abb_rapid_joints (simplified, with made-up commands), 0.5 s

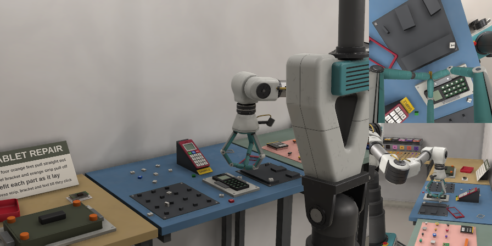R joints 65 51 -76 129 72 -95 -45, 463 -170 14, -1 0 -100, -50 87 1, 4, tips 0 -8 168, 8 6 168, -7 4 167. Torso joints 322. Base. Camera -651 942 608, 76 -59 -26, -62 -79 -1
MoveAbsJ [65.3,51.4,-75.7,129.0,71.8,-94.5,-45.4], v10, fine, tool0;
g_MoveTo 4.2;
Set_thumb [0.0,-7.9,167.6];
Set_index [8.3,5.7,167.7];
Set_middle [-6.7,3.7,167.0];
Set_torso [322.1];
Set_base [0.0,0.0,0.0];

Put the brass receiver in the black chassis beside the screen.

MoveAbsJ [68.4,39.0,-79.4,118.3,70.6,-94.2,-69.0], v200, fine, tool0;
g_MoveTo 0.6;
Set_thumb [0.0,-5.8,166.5];
Set_index [6.9,3.0,166.6];
Set_middle [-5.9,3.7,165.9];
Set_base [0.1,-0.1,0.0];
